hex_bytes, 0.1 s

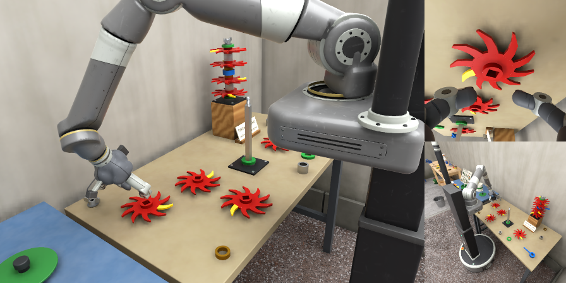R -265 514 815, 27 87 42, -83 -1 56, 47, tips 0 -37 160, 30 124 158, 0 33 162, -30 123 158. Base. Camera 601, -2 41 91, 100 6 0

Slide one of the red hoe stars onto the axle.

8057F48BC800800800BE080081C8118007D983280079F7EE8007D4837800800800
